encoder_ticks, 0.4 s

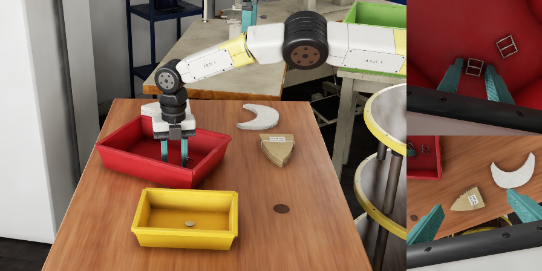R joints -14 29 0 83 -10 70 18, 630 -57 334, 0 0 -100, 0 -100 0, 110. L joints 9 76 19 45 -31 63 -58, 793 168 18, 0 0 -100, -94 -35 0, 39. Camera 464 1446 777, 17 -88 -45, -98 -20 1
1889,2382,2048,2998,1939,2839,2247,110,2147,2908,2262,2558,1696,2767,1384,39

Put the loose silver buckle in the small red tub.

1889,2381,2048,2998,1939,2839,2247,110,2148,2873,2263,2591,1700,2773,1390,43
